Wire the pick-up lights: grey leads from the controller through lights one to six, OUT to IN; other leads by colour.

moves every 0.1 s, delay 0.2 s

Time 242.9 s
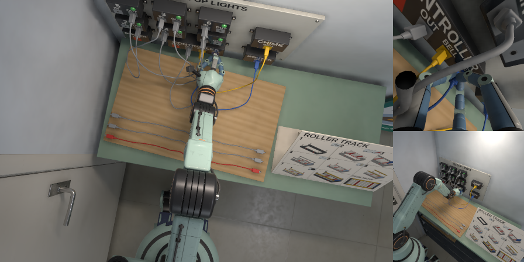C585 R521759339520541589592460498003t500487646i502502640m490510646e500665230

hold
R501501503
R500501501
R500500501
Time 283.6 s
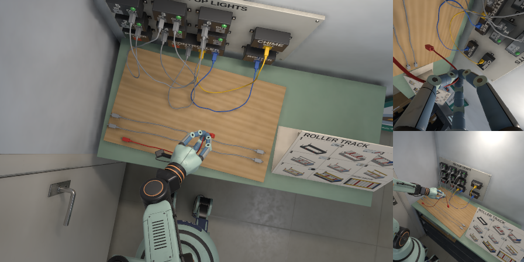C585 R509721265552556564527418550000t500493648i505502648m495504647e493631158

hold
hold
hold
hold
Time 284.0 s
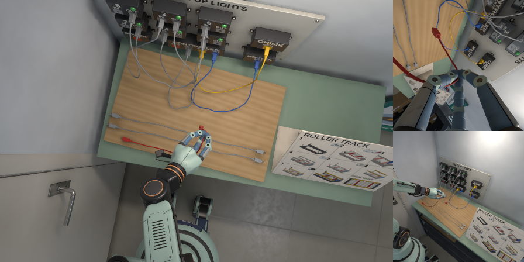C585 R509721265552556564527418550000t500493648i505502648m495504647e493631158

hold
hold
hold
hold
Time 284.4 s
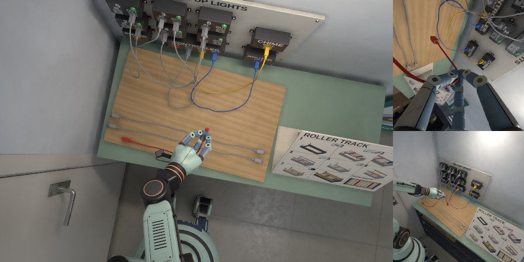C585 R509721265552556564527418550000t500493648i505502648m495504647e493631158

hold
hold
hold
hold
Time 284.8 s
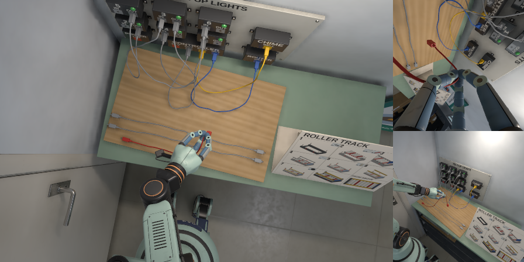C585 R509721265552556564527418550000t500493648i505502648m495504647e493631158

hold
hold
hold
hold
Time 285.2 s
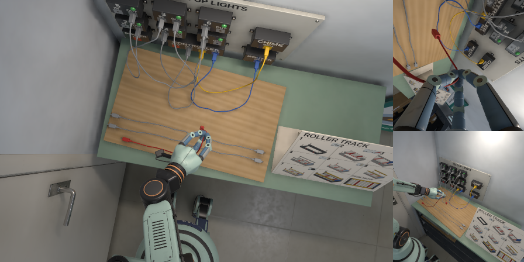C585 R509721265552556564527418550000t500493648i505502648m495504647e493631158

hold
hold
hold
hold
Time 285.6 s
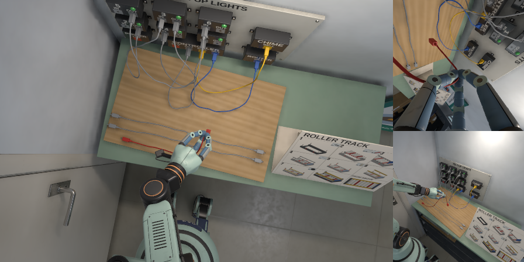C585 R509721265552556564527418550000t500493648i505502648m495504647e493631158

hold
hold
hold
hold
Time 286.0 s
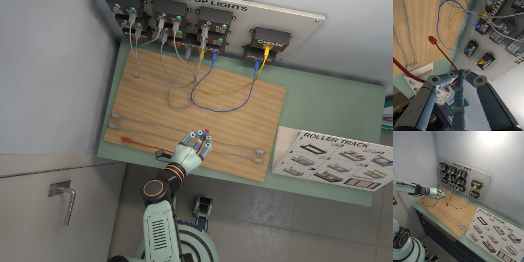C585 R509721265552556564527418550000t500493648i505502648m495504647e493631158

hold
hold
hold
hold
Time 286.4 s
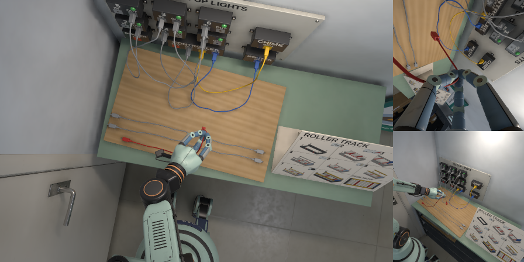C585 R509721265552556564527418550000t500493648i505502648m495504647e493631158

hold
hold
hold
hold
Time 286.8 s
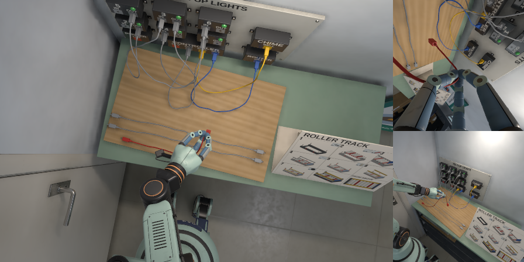C585 R509721265552556564527418550000t500493648i505502648m495504647e493631158

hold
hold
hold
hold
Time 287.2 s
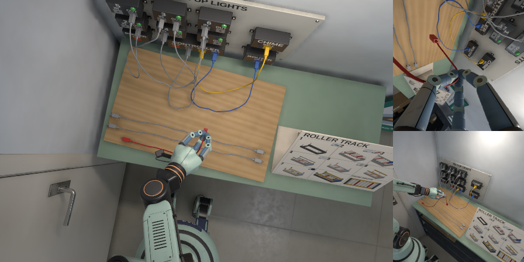C585 R509721265552556564527418550000t500493648i505502648m495504647e493631158

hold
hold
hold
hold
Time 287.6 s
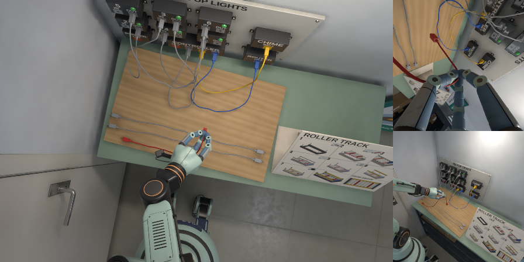C585 R509721265552556564527418550000t500493648i505502648m495504647e493631158

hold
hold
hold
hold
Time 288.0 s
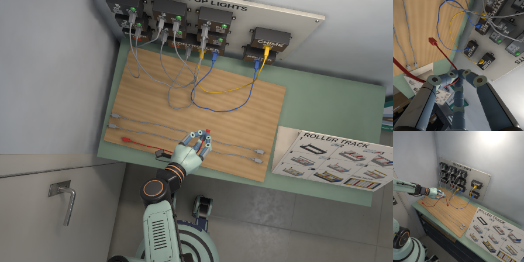C585 R509721265552556564527418550000t500493648i505502648m495504647e493631158

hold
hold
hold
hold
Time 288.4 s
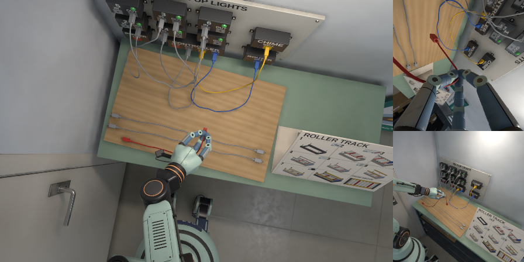C585 R509721265552556564527418550000t500493648i505502648m495504647e493631158

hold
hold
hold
R501501501501503502500
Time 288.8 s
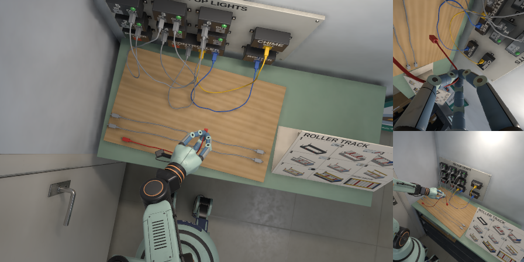C585 R509721265552556564527418550000t500493648i505502648m495504647e493631158

R503502502503506503500
R505503503504510504500
R506504503504513506500
R507505504505515507500
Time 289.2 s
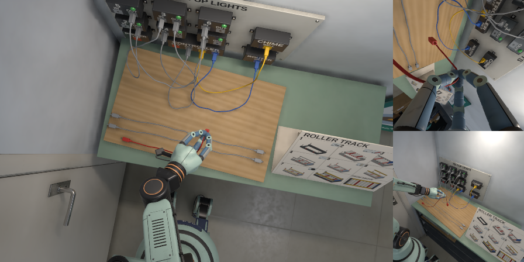C585 R510722265554556563531417547000t500493648i505502648m495504647e493631160

R508506504506516507500
R508506504507515506500
R508505505507515506500
R508505505507516506500
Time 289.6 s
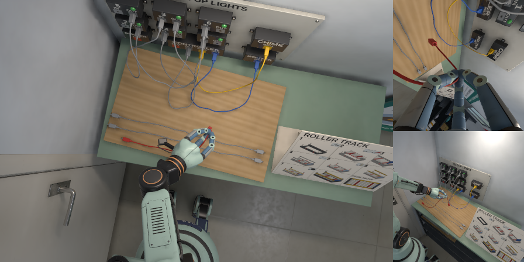C585 R513724266560557556545418535000t500493648i505502648m495504647e491632167

R508506505507516506500
R508506505507515505500
R508506504507516505500
R508506504508516505500
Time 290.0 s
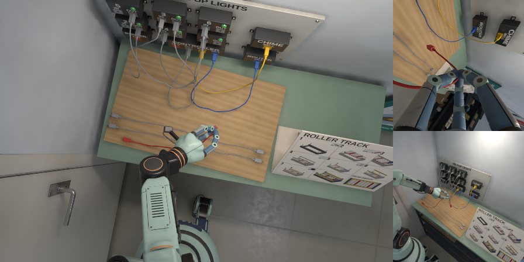C585 R516726268567557547559420513000t500493648i505502648m495504647e490633175

R509506504508516505500
R509506504508516504500
R508506504508515504500
R507507504508515504500
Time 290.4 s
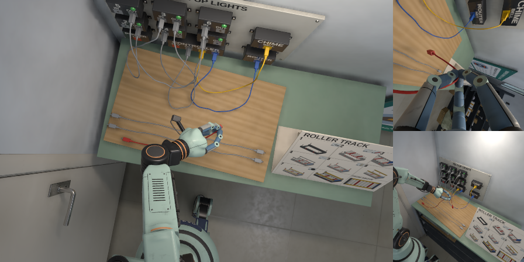C585 R521729270573558536566426486000t500493648i505502648m495504647e488635183

R507507504508516503500
R508508504508516502500
R509508504508516502500
R509509504508516501500
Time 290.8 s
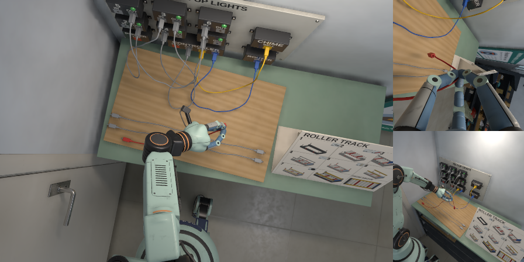C585 R524732271577559525563433462000t500493648i505502648m495504647e488637191

R508509503508516500500
R508509503508516500500
R508509503508516500500
R508510503508516499500
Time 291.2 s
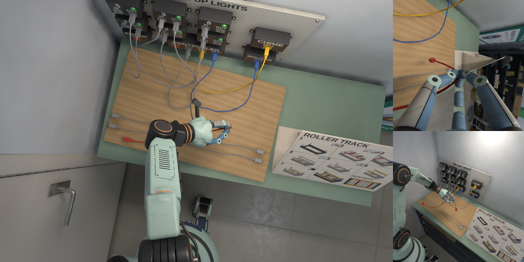C585 R528735272580558514554439442000t500493648i505502648m495504647e487641200

R508510503508516499500
R508510503508516499500
R507511503508516498500
R504511503507516498500
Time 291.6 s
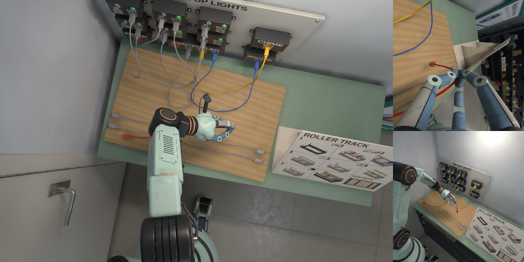C585 R532740273583556499535448422000t500493648i505502648m495504647e487646209

R500512504506514498500
R489518505504509499500
R478523506
R472524506
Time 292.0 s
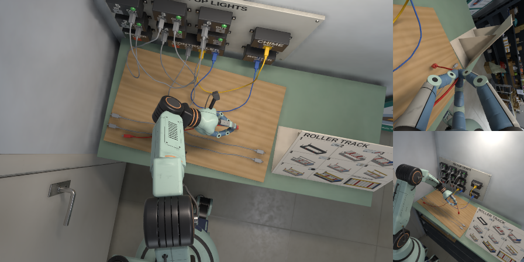C585 R534744274583555487516456412000t500493648i505502648m495504647e487652218

R471525505
R472526505500500500500
R473527505
R475528505500500499500
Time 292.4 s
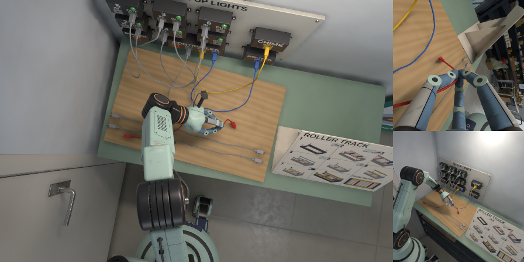C585 R524754276582554484511458410000t500493648i505502648m495504647e482660225

R476529504
R479529504500500499500
R482528503499500498500
R487524502499500498500
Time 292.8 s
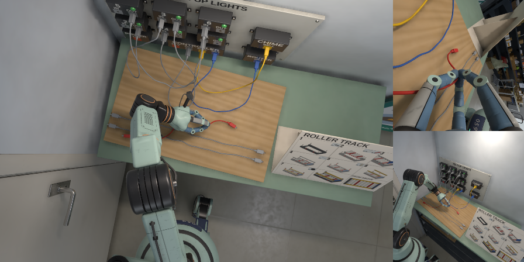C585 R511767279583553484510458410000t500493648i505502648m495504647e475669232

R492517502500500498500
R497509501
R499503500
hold
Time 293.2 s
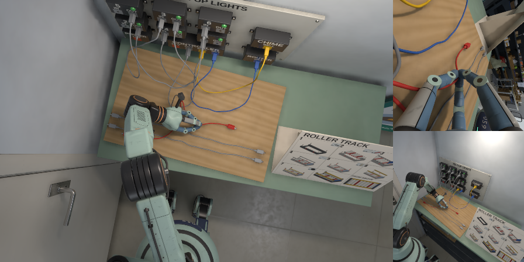C585 R506777280585550483508456410000t500493648i505502648m495504647e470678238

hold
hold
hold
Rt500521487i475487480m522486483
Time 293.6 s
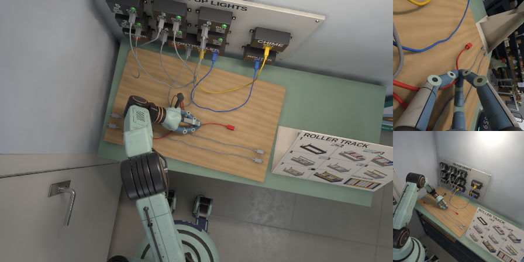C585 R505778280585550484508457410000t500493648i505502648m495504647e470679238

Rt500513491i483491487m514490489
Rt500498496i500501495m499499496
Rt500487498i511508498m488505499
Rt500486499i513510499m486507501
